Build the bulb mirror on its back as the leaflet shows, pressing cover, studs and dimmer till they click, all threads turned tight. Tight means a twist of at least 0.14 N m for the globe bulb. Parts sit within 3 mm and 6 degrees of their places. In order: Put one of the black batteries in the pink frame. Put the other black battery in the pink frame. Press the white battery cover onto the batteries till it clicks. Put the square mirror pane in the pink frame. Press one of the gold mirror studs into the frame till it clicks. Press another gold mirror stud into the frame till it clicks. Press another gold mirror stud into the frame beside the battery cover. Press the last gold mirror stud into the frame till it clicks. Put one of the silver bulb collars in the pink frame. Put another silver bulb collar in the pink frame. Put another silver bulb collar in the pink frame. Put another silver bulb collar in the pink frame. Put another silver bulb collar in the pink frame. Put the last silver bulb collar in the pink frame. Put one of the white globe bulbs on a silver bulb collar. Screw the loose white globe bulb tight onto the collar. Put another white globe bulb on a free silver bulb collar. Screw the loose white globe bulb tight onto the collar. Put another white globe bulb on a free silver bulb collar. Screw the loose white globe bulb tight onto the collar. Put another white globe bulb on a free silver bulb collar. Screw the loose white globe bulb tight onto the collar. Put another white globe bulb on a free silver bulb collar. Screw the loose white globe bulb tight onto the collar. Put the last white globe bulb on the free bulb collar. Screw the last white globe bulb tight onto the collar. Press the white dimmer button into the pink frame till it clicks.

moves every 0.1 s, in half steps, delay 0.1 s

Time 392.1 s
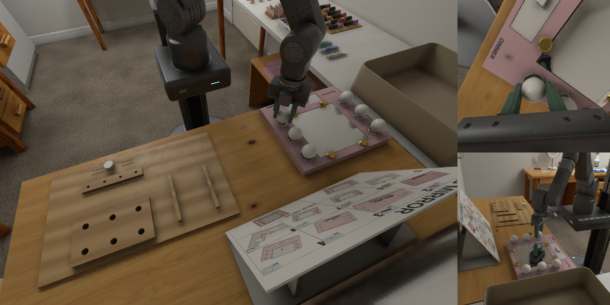C553 R536624375500600499584500446038e510485413

R497500501500608500500
R497500501500608500500
R499500502501610498500
R499500502501608498500
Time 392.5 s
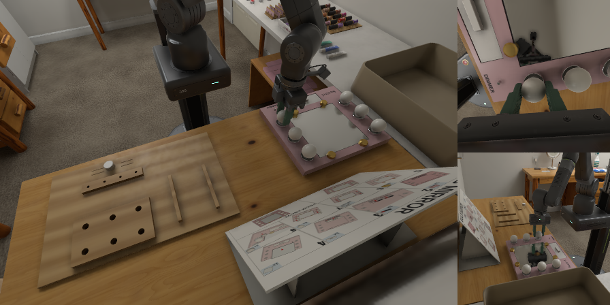C553 R536624375499600500516500401038e510485413

R499500502500572500500
R497500501500528500500
hold
hold
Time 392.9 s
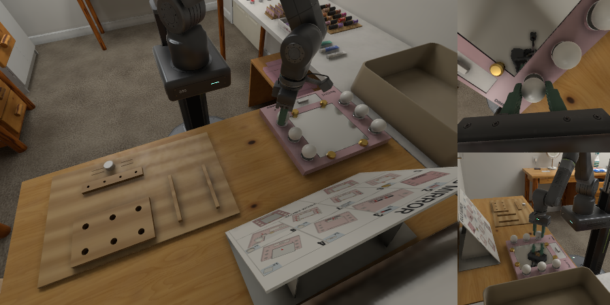C553 R536624375500600500464500407038e510485413

R497500501500500500510
R497500501500500500506
hold
hold
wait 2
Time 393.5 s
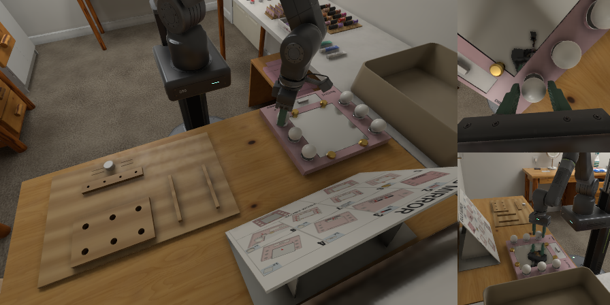C553 R536624375500600500463500407044e510485413

R499498502500480500500
R499498502500434500500
R498498499500398500500
R498500499500386500500
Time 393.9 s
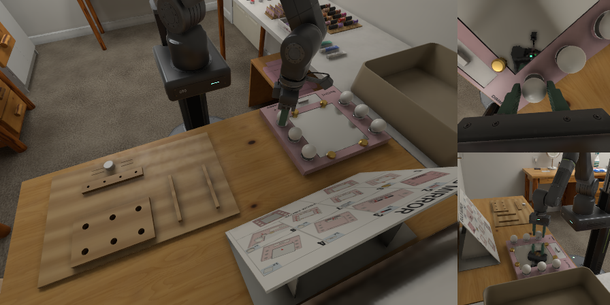C553 R536624375499600500486500401044e510485413

R498500499500382500500
R497498501500382500500
R497498501500382500500
R499498502500382500500
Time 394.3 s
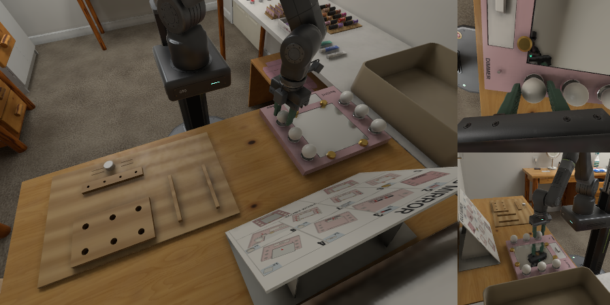C553 R536624375500600499568500426044e510485413

R499498502500382500500
R497498501500382500500
R497500501502382501500
R498500499500384500500
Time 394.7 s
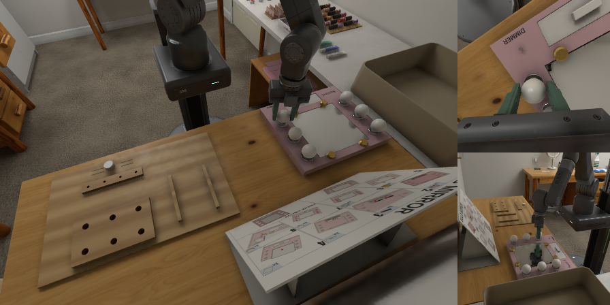C553 R536624375500600499600500507044e510485413

R498498499500384500500
R497498501500382500500
R499498502500382500500
R497498501500382500500
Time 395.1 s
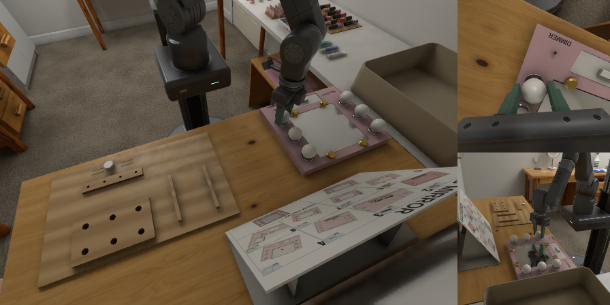C553 R536624375500600500557500582044e510485412

R497498501500382500500
R497500501500382500500
R499500502500382500500
R497498501500382500500
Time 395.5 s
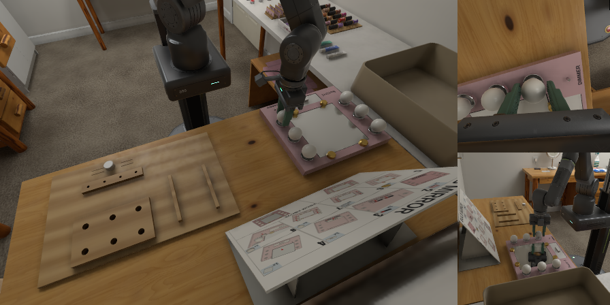C553 R536624375500600500470500596044e510485412

R498498499500382500500
R498498499500382500500
R497498501500382500500
R497498501501382498500
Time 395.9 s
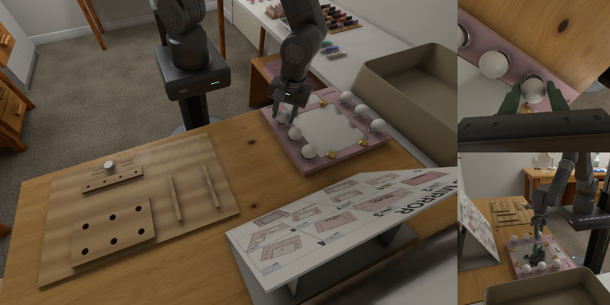C553 R536624375499600501407499536044e510485412

R497500501501384498500
R498500499498384499500
R499498502498400499494
R499498502500446500500
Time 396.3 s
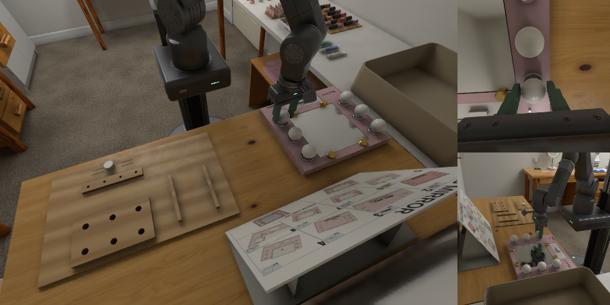C553 R536625375500600500413500450044e510485412

hold
hold
R497498501500500500494
hold
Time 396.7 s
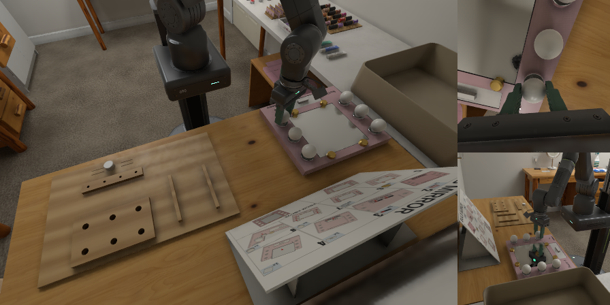C553 R536624375500600500428500431039e510485412

R497498501500520500494
R497498501500566500500
R497498501500602500500
R497498501500614500500
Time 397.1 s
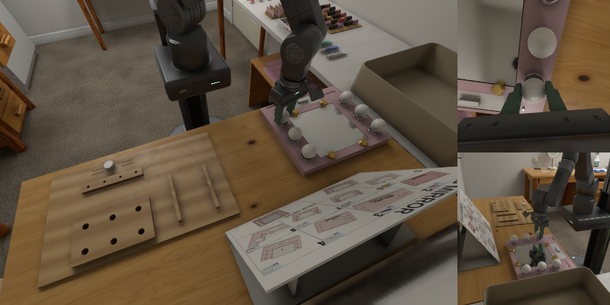C553 R536624375500600500414500449038e510485412

R497498501500618500500
R497498501500618500500
R497498501500618500500
R497498501500618500500
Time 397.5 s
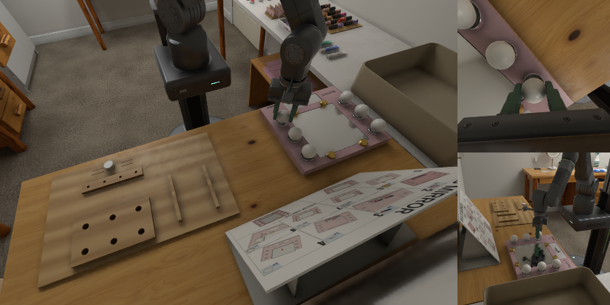C553 R536625375500600500406500534038e510485412

R497498501500618500500
R497498501500618500500
R497498501500618500500
R497498501500618500500
